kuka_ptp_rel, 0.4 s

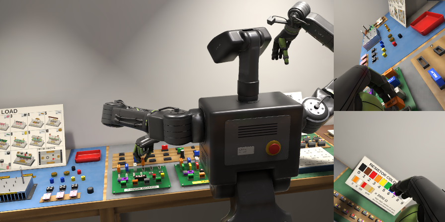R joints 132 58 -81 100 -85 102 -138, 425 -284 469, 0 0 -100, 100 0 0, 96, tips 15 -12 123, 21 106 124, 4 106 125, -13 107 122, -28 104 102. L joints 86 43 -107 103 62 -114 152, 447 320 62, -1 17 -99, 2 -98 -17, 7, tips 15 -36 124, 23 -59 125, 6 -58 125, -10 -43 56, -22 -42 51. Torso joints 449. Base. Camera -997 371 753, 94 -11 -31, -13 -99 -5

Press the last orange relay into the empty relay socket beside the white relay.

R: PTP_REL {A1 -0.04, A2 0.04, A3 -0.02, A4 0.06, A5 -0.02, A6 -0.05, A7 0.02}
L: PTP_REL {A1 -0.05, A2 0.41, A3 -0.72, A4 0.12, A5 -0.12, A6 1.86, A7 -0.94}
L: GRIP(0.0)
